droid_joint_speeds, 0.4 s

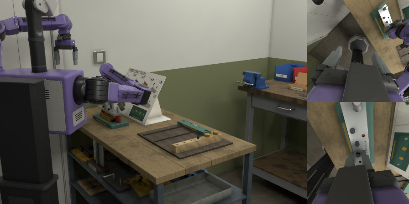R joints 72 28 113 88 -60 -130 54, 543 -109 96, 0 1 -100, 73 -68 0, 26. L joints 151 20 54 86 1 -110 83, 461 90 361, 0 0 -100, 0 -100 0, 94. Torso joints 751. Base. Camera -1212 -800 621, 94 23 -26, 23 -97 -1

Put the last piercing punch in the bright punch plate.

[0.10, 0.60, 0.05, 0.52, 0.41, -0.14, 0.08, 0.72, 0.00, -0.01, 0.00, -0.02, 0.01, -0.01, 0.00, 0.00, -0.003, 0.000, 0.000, 0.000]
